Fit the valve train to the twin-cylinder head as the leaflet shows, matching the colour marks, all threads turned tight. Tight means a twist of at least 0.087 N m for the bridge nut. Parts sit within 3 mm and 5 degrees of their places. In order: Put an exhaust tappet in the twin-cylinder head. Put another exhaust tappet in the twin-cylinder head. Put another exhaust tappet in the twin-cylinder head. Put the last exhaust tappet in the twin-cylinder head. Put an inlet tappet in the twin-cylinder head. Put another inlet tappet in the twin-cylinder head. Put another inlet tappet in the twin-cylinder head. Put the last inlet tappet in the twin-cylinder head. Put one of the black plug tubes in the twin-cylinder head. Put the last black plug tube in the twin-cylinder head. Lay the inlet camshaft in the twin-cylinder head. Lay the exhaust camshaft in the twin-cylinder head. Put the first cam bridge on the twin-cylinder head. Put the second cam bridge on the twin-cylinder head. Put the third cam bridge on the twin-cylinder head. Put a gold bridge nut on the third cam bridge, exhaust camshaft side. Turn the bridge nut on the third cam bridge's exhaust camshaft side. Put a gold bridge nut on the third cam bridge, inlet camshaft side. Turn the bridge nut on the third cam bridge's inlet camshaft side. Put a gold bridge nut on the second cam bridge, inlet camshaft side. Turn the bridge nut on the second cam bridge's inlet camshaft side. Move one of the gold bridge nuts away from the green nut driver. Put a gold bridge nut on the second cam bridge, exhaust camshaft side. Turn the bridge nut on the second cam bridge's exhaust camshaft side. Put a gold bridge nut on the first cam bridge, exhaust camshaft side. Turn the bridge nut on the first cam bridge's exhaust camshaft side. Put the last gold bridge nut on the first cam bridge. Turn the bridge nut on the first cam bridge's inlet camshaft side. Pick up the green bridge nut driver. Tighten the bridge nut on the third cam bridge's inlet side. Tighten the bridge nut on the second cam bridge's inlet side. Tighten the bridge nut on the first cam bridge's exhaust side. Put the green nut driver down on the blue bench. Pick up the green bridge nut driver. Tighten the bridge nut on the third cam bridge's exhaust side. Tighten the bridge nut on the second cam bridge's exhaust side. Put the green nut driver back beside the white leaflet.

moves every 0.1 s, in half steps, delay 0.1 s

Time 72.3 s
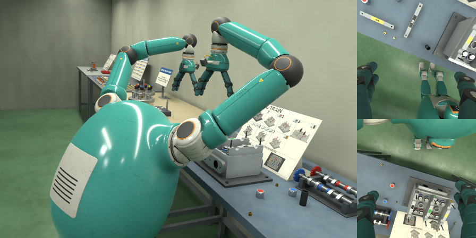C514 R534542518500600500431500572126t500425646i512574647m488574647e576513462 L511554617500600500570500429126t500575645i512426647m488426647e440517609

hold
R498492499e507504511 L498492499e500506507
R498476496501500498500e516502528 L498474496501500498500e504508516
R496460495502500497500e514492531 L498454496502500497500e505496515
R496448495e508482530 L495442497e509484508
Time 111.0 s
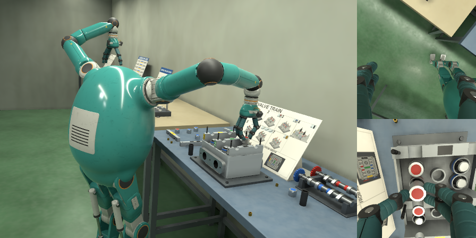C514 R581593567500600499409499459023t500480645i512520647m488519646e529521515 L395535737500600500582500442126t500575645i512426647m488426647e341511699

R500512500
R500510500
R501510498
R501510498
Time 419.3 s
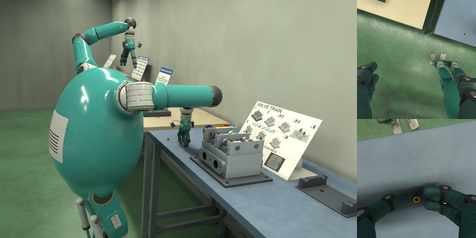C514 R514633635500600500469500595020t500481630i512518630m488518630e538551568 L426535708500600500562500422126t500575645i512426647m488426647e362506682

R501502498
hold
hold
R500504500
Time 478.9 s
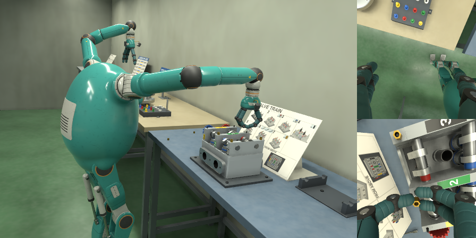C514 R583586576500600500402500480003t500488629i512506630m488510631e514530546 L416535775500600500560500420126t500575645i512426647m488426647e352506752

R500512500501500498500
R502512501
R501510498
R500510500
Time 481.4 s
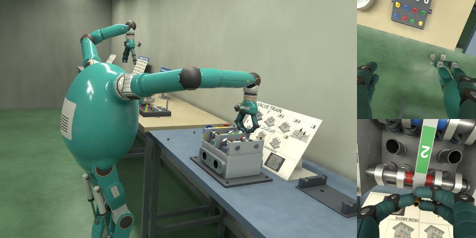C514 R582591577500600500449500586002t500489629i512505630m488509630e514531544 L416535775500600500560500420126t500575645i512426647m488426647e352506752

R501500507500604500500e499492502
R501500507500606500500
R504498506502606501500
R505500504502604501500
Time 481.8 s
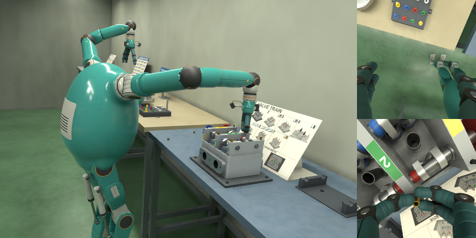C514 R582591578500600499526501597002t500489629i512505630m488509630e514530545 L416535775500600500560500420126t500575645i512426647m488426647e352507752

R507500505500606500500
R507500505500606500500
R507500503501606498500
R508500501500606500500
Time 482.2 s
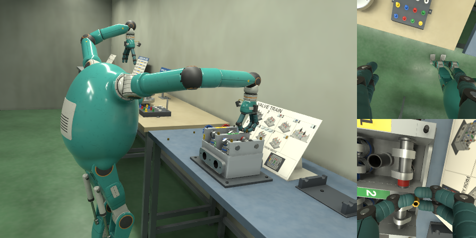C514 R583591579500600500588500548002t500488630i512505630m488508631e515531546 L416535775500600500560500420126t500575645i512426647m488426647e352507752

R507500499502604501500e504496506
R507500499500604500500
R508500497500606500500
R506500496500606500500
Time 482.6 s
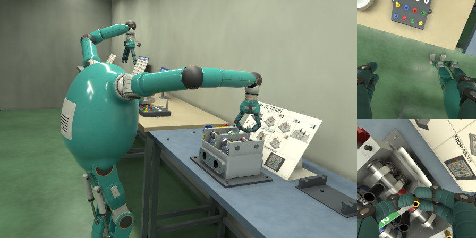C514 R584591579500600500595500470002t500488630i512505630m488508631e515530547 L416535775500600500560500420126t500575645i512426647m488426647e352506751

R504500495500604500500
R504500495500604500500
R502500494500606500500
R500500494501606498500e500490500
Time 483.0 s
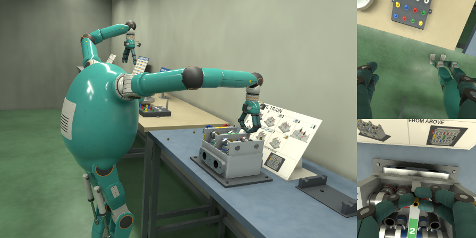C514 R585591578500600499545499411002t500488630i512505630m488508631e516531547 L416535775500600500560500420126t500575645i512426647m488426647e352506751

R500500494501606498500
R500498494502606501500
R498500495502606501500
R497500497500598500500m500497499
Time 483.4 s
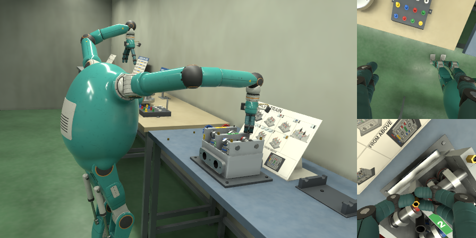C514 R585591577500600500468500405002t500489630i512505630m488509631e515530547 L416535775500600500560500420126t500575645i512426647m488426647e352506752

R499500497500562500500t500501500m500499500
Rt500499500i500501500m500501500
Rt500497500i500503500m500502500
R500500500t500496500i500504500m500503499
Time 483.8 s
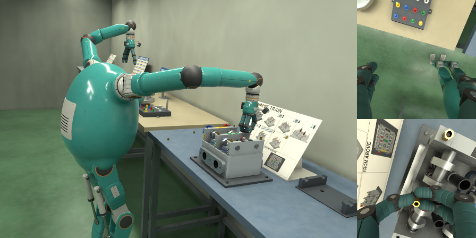C514 R584591576501600500435500424003t500488630i512506630m488510631e515530546 L416535775500600500560500420126t500575645i512426647m488426647e352506752

Rt500495499i500505500m500504499
R500500500500500500500t500497500i500507501m500504500
Rt500499500m500503500
hold
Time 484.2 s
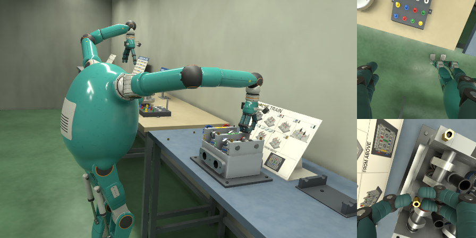C514 R584591576501600500435500424013t500483629i512512630m488514631e515530546 L416535775500600500560500420126t500575645i512426647m488426647e352506752

Ri500502500
hold
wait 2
R487502495
R478502491
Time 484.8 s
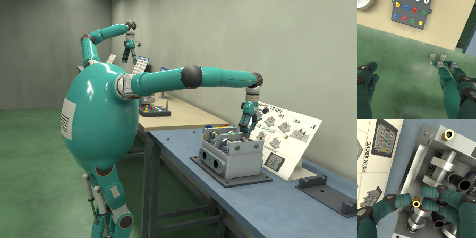C514 R584591576501600500435500424014t500484630i512515630m488515631e515530546 L416535775500600500560500420126t500575645i512426647m488426647e352506752

R498500490
R518502493
R526502505t500504498
R524500521t500502499
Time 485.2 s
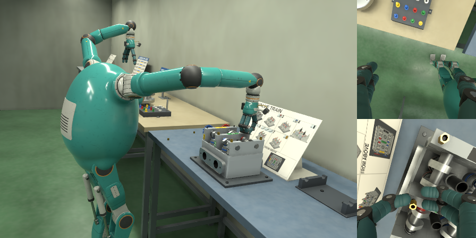C514 R585591575501600500435500424015t500483630i512515630m488515631e514530546 L416535775500600500560500420126t500575645i512426647m488426647e352506752

R511500531
R495498533
R481500529m500494498
R473500517m500492497
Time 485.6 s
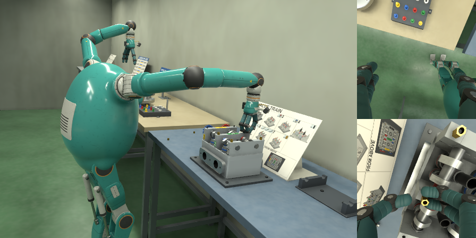C514 R585591580501600500435500424016t500484629i512515630m488520632e517530549 L416535774500600500560500420126t500575645i512426647m488426647e352506752

R468500499t500499500
R467498491m500499500
R486498477
R507500468m500501501
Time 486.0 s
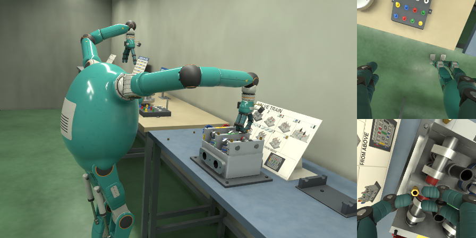C514 R580591579501600500435501424014t500484629i512515631m488514630e513529544 L416535775500600500560500420126t500575645i512426647m488426647e352506752

R523502475
R531502483t500502499
R528500501t500504499
R524498521
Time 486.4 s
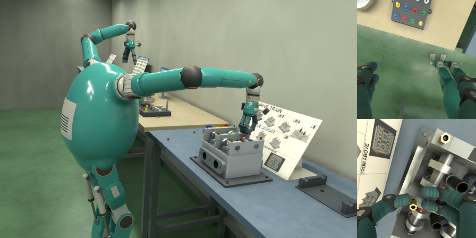C514 R585592575500600500435500424015t500483629i512515631m488514631e514530546 L417535775500600500560500420126t500575645i512426647m488426647e352506752

R510500532t500501500
R494500534
R481500529m500494497
R473500517m500493497
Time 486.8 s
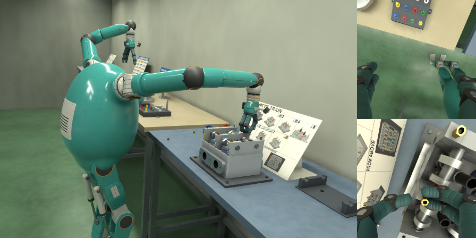C514 R585592580501600500435500424016t500484629i512515631m488519632e517531549 L416535774500600500560500420126t500575645i512426647m488426647e352506752

R468500499m500495498
R467498491m500499500
R486498477m500501500
R507500468
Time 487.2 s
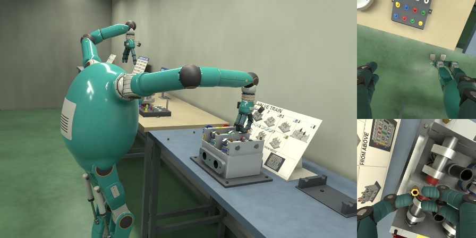C514 R580591579501600500435501424013t500484629i512515631m488514630e513529544 L416535775500600500560500420126t500575645i512426647m488426647e352506752

R523502475
R535502478
R531502498e520500526
R523500518
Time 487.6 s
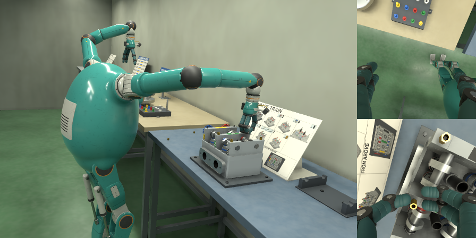C514 R585592575500600500435500424015t500483630i512515631m488515630e514530546 L417535775500600500560500420126t500575645i512426647m488426647e352506752

R508498532
R494500534m500498500
R481500529
R472500516m500492498
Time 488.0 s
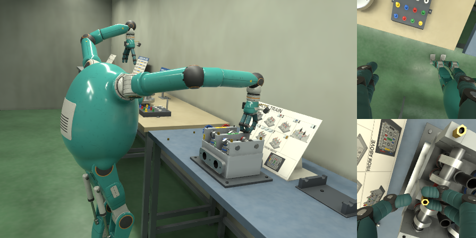C514 R585591580501600500435500424016t500484629i512515631m488520632e517530549 L416535774500600500560500420126t500575645i512426647m488426647e352506752

R468500499
R470498489m500499500
R487498475
R506500470
